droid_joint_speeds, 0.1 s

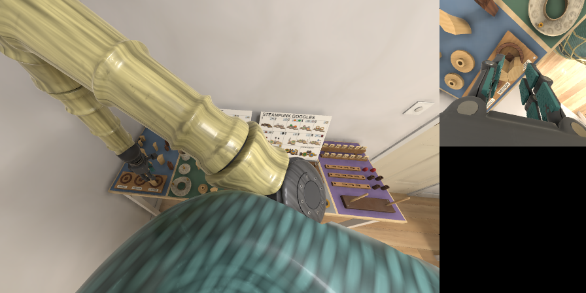R joints 127 -14 6 117 14 -8 126, 618 -102 133, 4 -3 -100, -82 56 -5, 38. Torso joints 807. Base. Camera 97 -58 848, 38 -47 -79, -78 -63 0

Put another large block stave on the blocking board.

[0.03, 0.22, 0.03, -0.07, -0.31, -0.07, -1.30, 0.65, -0.004, 0.000, 0.000, 0.00]
